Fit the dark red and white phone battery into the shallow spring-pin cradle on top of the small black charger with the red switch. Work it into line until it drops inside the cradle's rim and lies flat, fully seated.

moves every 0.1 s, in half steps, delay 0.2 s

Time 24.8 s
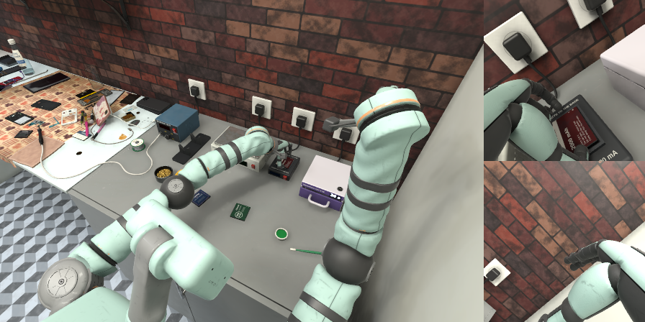C543 R567579363525587543543450575081t513490603i518589604m503590605e548623311 L540670431530595496449512415035t515492596i512426596m505463553e455638369

Lt497506501
L493498492
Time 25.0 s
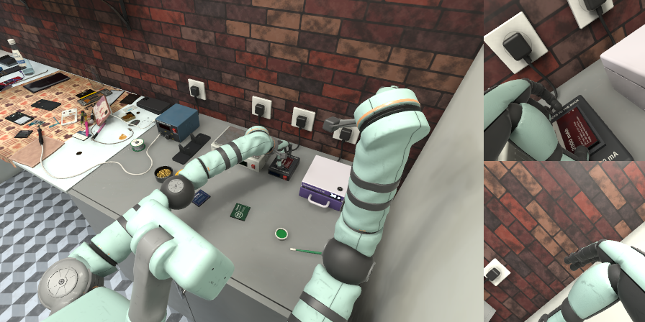C543 R568579363525587543543450575081t513490603i518589604m503590605e548623311 L540670431530595496449512415036t514493596i512426596m505463553e456638369

L491492491
R496496497 L491482491t498504499
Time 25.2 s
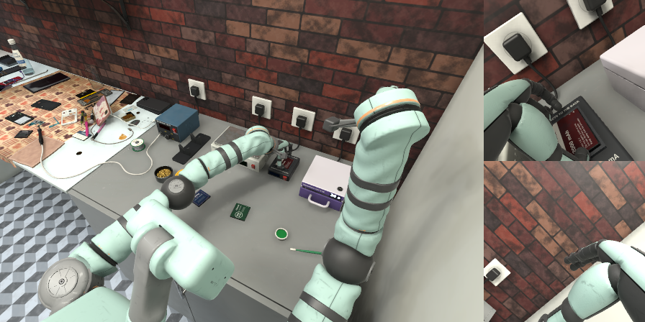C543 R568579363525587543543450575081t513490603i518589604m503590605e548623311 L541670431530595496449512415037t513494597i512426596m505463553e456638368

L486466487t499502499m500500501
L480450479t501498499m500501504
